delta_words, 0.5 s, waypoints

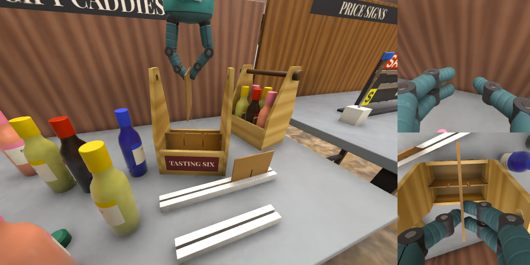R -23 24 324, -4 100 6, -100 -4 3, 0, tips 0 -9 145, 12 5 146, -12 5 146. L -448 -49 323, -43 41 81, 88 0 47, 22, tips 0 20 145, 12 -19 147, -12 -19 146. Base. Head -22 29. Camera 282, 0 48 88, 100 0 0

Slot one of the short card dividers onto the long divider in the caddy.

R left 10 down 57 away 33 tipnear 2 ccw 24 tipright 3t500518490i500485493m500485493 L right 0 close 1t500500500i500499500m500500500
